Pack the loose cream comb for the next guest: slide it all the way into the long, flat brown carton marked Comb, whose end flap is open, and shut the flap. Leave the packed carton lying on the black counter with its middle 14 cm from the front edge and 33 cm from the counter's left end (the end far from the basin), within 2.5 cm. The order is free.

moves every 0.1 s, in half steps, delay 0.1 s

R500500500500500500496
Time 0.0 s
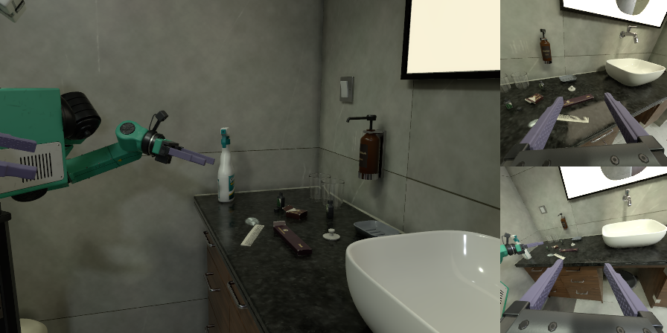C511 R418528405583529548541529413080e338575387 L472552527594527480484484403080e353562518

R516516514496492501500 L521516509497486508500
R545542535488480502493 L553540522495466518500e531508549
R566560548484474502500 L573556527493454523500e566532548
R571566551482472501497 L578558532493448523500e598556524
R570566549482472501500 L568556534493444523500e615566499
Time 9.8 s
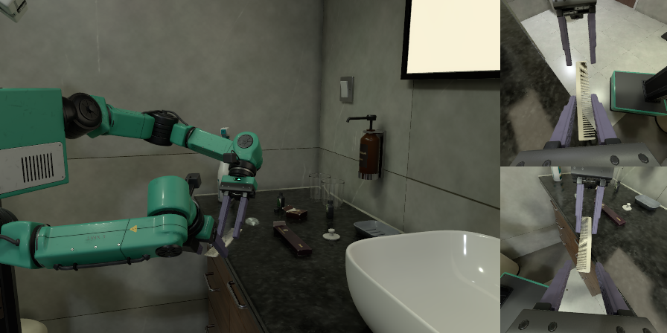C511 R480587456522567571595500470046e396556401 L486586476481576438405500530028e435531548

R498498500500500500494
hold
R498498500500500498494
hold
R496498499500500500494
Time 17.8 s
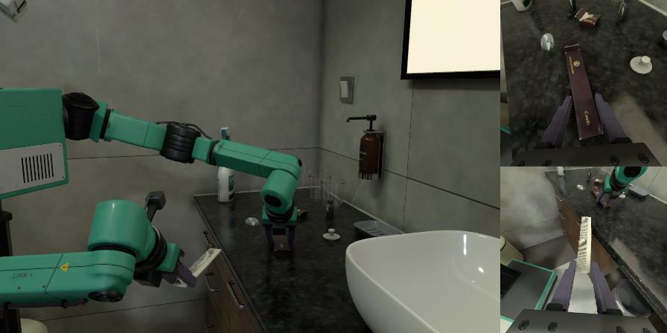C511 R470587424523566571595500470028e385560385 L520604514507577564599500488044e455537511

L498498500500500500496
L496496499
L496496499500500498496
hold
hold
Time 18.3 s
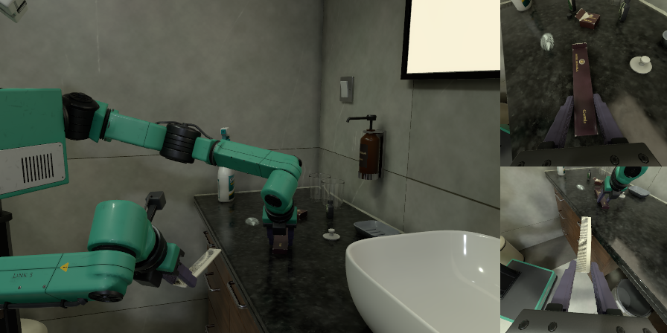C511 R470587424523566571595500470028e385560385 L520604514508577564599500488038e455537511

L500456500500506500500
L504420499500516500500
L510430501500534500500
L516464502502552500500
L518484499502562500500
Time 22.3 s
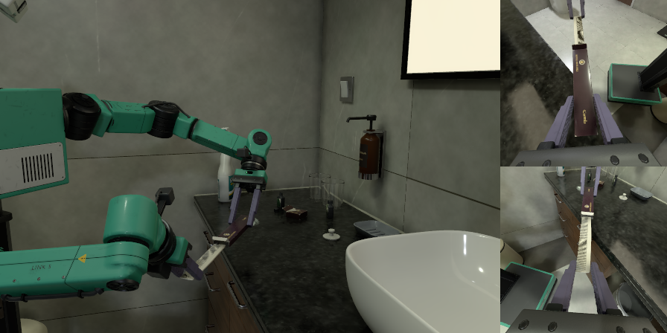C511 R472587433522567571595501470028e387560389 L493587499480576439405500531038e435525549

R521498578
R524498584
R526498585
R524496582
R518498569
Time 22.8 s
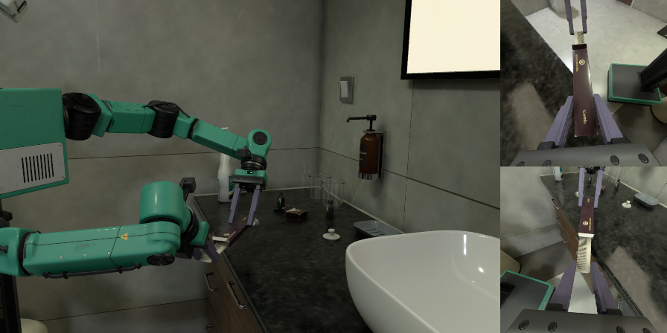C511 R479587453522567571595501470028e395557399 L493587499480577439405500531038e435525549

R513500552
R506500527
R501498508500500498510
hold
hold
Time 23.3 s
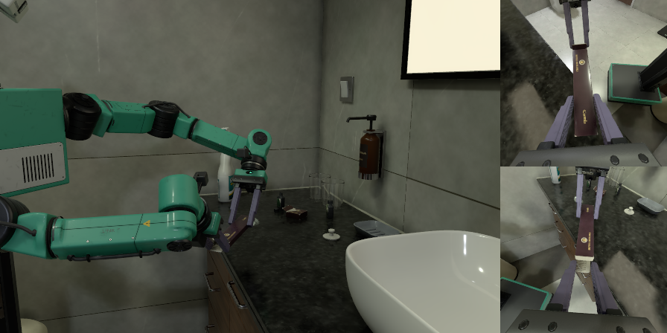C511 R482588465522566571595500470028e398553406 L493587499480577439405500531038e435525549

hold
R495498495
R489498476
R484500459e486516484
R485504465
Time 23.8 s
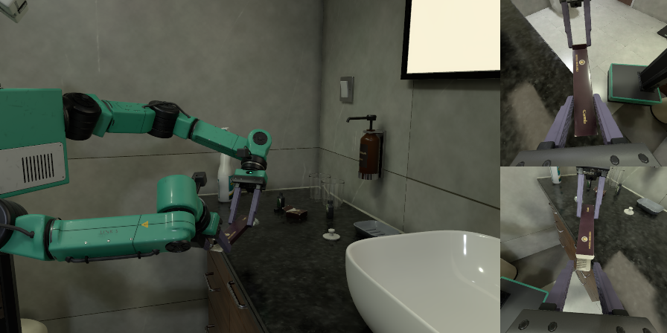C511 R482588463523566571595500470038e398554404 L493587499480576439405500531038e435525549

R490510482
R497506495
hold
R498498500
R496498499500500500462
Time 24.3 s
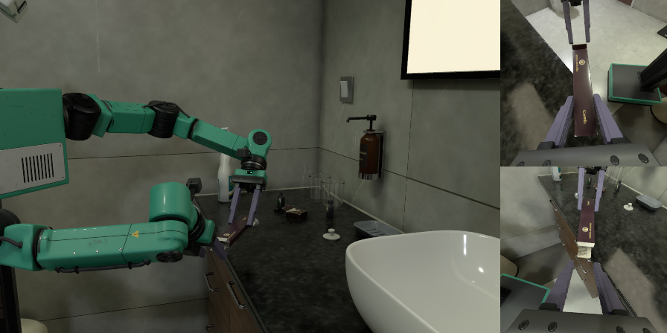C511 R480589459523566571595500470038e396557403 L493587499480576439405500531038e435525549

hold
hold
hold
hold
hold
R504498515
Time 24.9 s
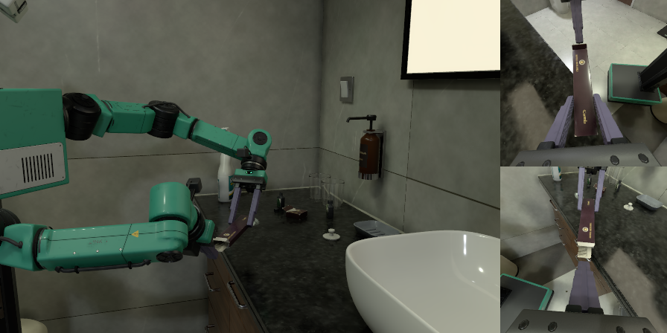C511 R480589459522566571595500470000e396557403 L493587499480577439405500531038e435525549

R508498531
R509498538
R507498533
R505498523
R502498512
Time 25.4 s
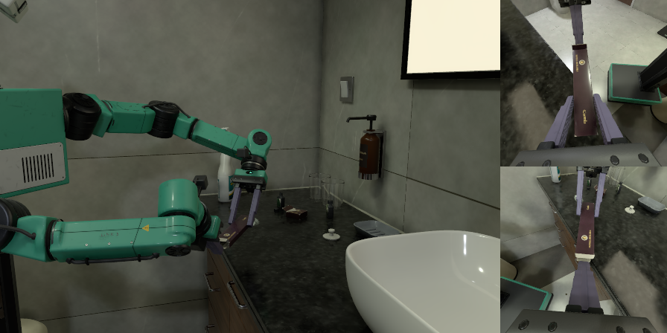C511 R482589465522566571595500470000e398554407 L493587499480577439405500531038e435525549

hold
R496498497
R491494478
R485486463
R488460472
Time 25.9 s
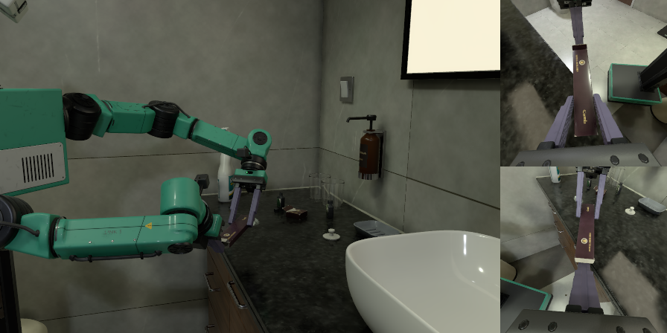C511 R482589466522567571595500470000e398554407 L493587499480576439405500531038e435525549

R495440493
R504452527
R513478550
R510502540
R502514514
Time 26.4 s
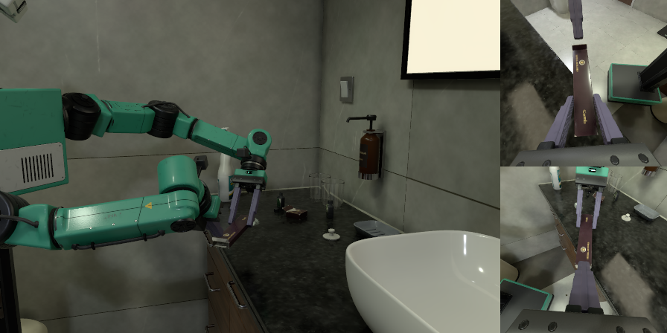C511 R483580468522566571595500470000e400551407 L493587499480577439405500531038e435525549

R495516491
R489514478
R489520478
R492524485
R495526491
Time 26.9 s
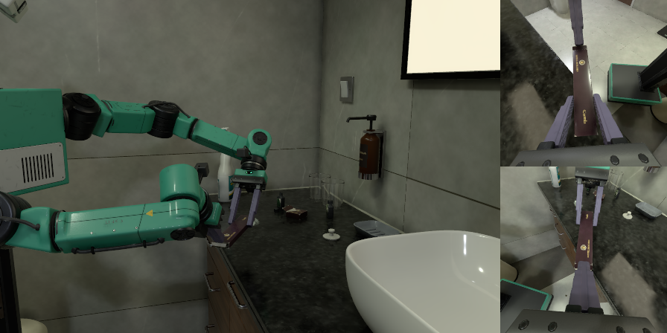C511 R483584467523566571595500470000e399552406 L493587499480577439405500531038e435525549

R496522497
R497512504
R499502506
R499498506
R499498506
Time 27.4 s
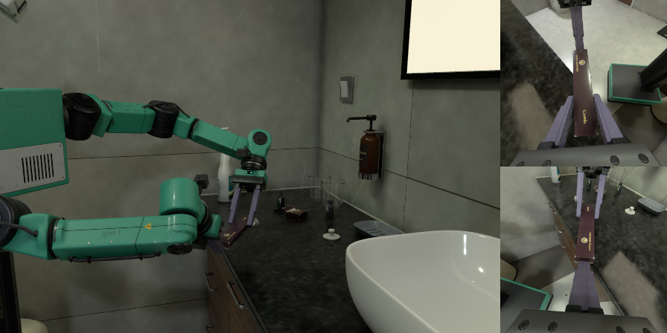C511 R483589467522566571595500470000e399553407 L493587499480577439405500531038e435525549

R499498504
R498498500
R492496487
R488496474
R489498476
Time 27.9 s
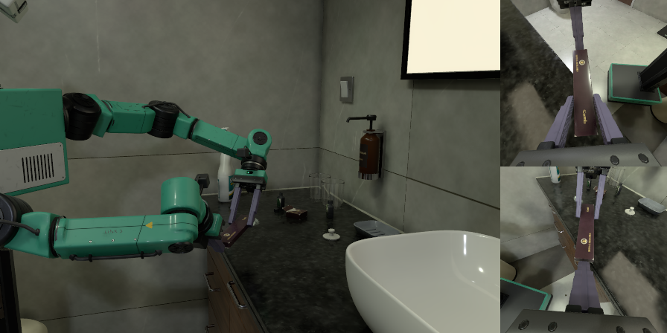C511 R483589466522566571595500470000e399554407 L493587499480576439405500531038e435525549

hold
hold
hold
R487488468500500500520e492508487 L498502542500478498500
R477478434500500500540e481516467 L498508585500454498500
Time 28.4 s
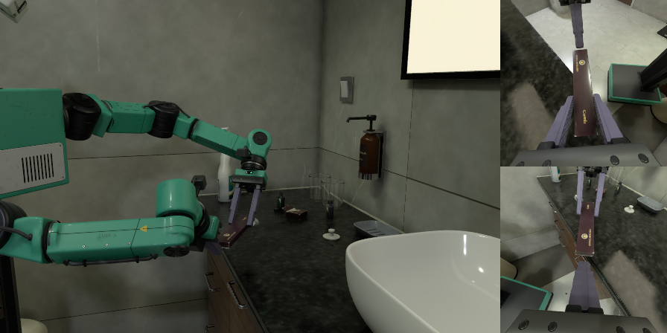C511 R482589464522566571595500470000e398555405 L493587499480576439405500531038e435525549

R471472423500500500540 L497506603500444498500
R470470425500500500540 L499508605500444500500
R474466426500500500540 L501510605500444500500
R480462432500498500540 L503512606500444500500
R486472458 L501510605500444498500
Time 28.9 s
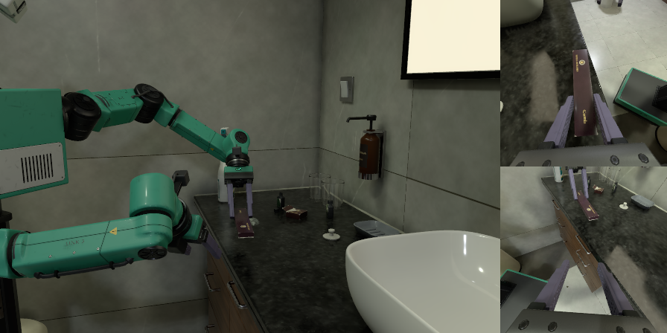C511 R476582445523566571595500469069e392558394 L494590525510576436401500484038e421513558

L501510607500444498500
L498510609500444500500
L498510611502444500500
L498510609502444500500
L497514605502446500500
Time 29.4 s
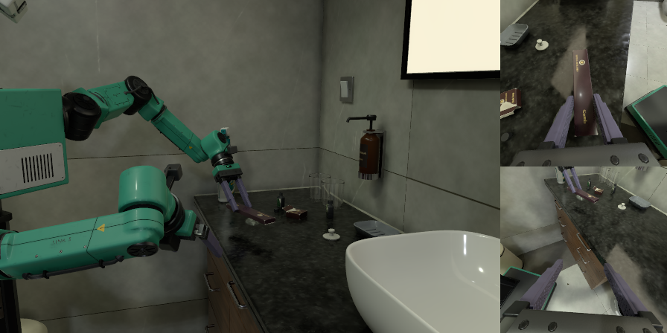C511 R474579440522566571595500470080e391557391 L494593554541576450423499436038e412508560

L498534587502454498500
L499552564500466498500
L501544535500482500500
L501526508502494500500
L499510496
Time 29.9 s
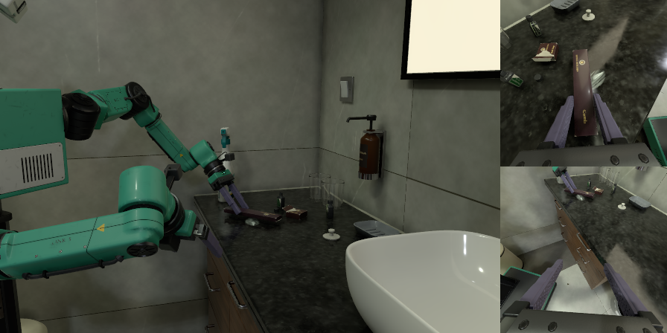C511 R474579440522566571595500470080e391557391 L494602575556576467450499413038e411513561

hold
hold
hold
hold
hold
L500498498
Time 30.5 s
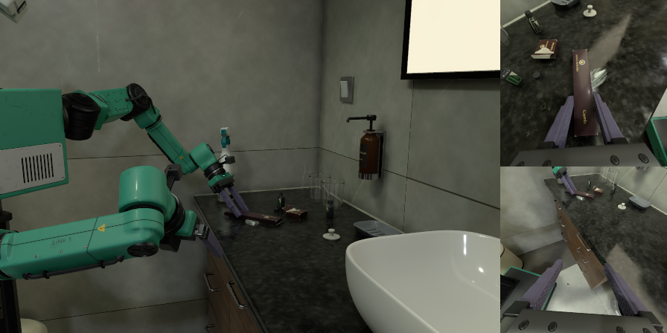C511 R474579440522566571595500470080e391557391 L494604575556576468450500413038e411513561

hold
hold
hold
L498498500500500500520
hold
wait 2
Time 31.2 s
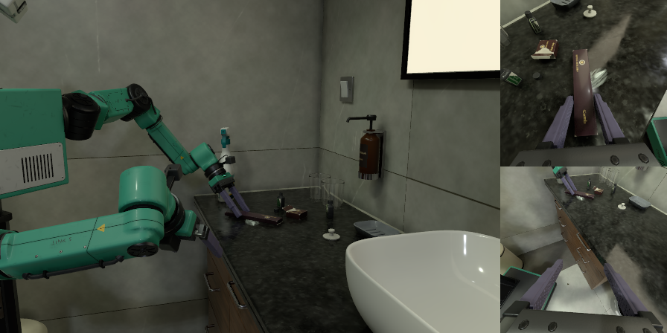C511 R474579440522566571595500470080e391557391 L494604575556576468450500413056e411514561

L494474501500500500509
L485432506
L470404514500500500513
L457398520
L461422519
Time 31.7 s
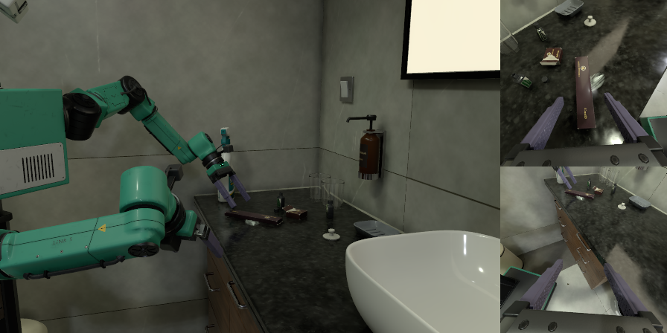C511 R474579440522566571596500470080e391557391 L492592576556577469451500413080e405506561

L478462509
hold
hold
hold
hold
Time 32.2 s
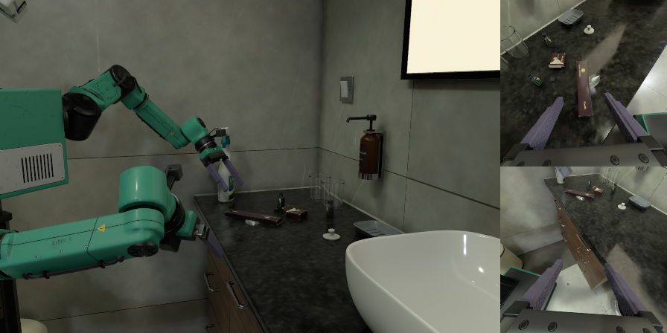C511 R474579440522566571595500470080e391557391 L487583579556577468451500413080e401501560

hold
L496496501
L496498501
hold
hold
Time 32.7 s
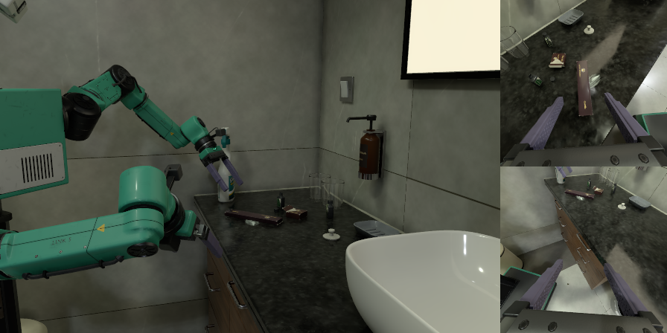C511 R474579440522566571595500470080e391557391 L486582579556576468451500413080e401501560

hold
hold
hold
hold
hold
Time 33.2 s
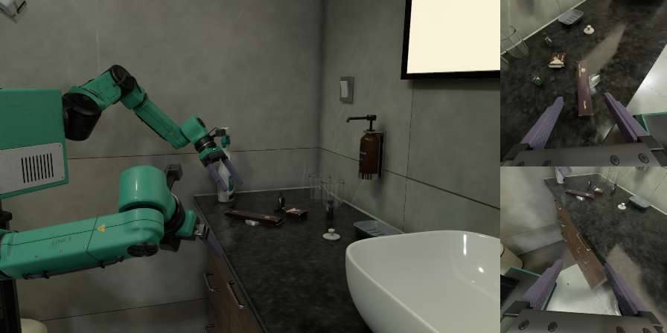C511 R474579440522566571595500470080e391557391 L486582579556576468451500413080e400501561

hold
hold
hold
hold
hold
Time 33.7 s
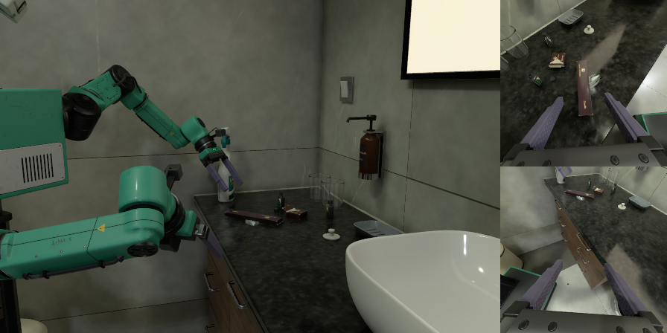C511 R474579440522566571595500470080e391557391 L486582579556576468451500413080e400501561

done
